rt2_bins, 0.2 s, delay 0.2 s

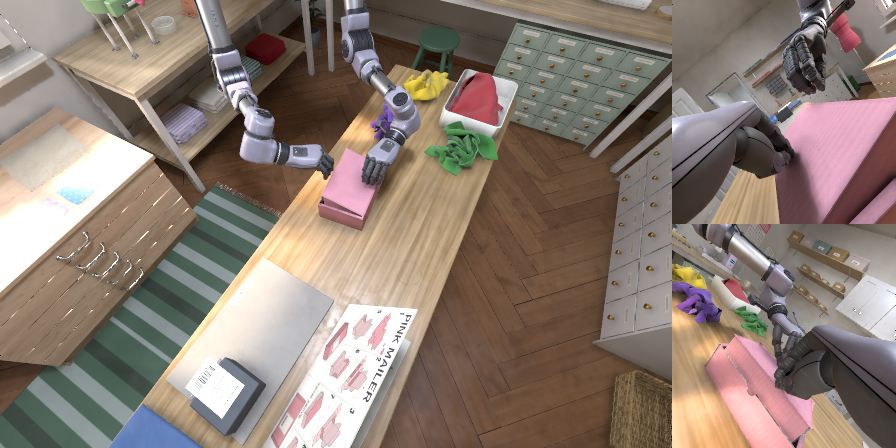R 521 -102 939, 16 41 -90, 31 84 44, 0, tips 15 45 124, 21 55 125, 5 58 125, -11 51 121, -29 53 109. L 586 17 897, 24 -48 -85, -38 76 -53, 0, tips 13 -47 122, 21 -51 126, 5 -52 125, -11 -51 121, -29 -52 110. Base. Camera 1094 -328 1669, -45 20 -87, 45 90 -2

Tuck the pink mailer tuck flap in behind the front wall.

0 132 134 129 117 131 136 255 128 128 128 128 128 128 128 128 128 128 128 128 128 128 128 128 128 128 128 128 128 255 128 128 128 128 128 128 128 128 128 128 128 128 128 128 128 128 128 128
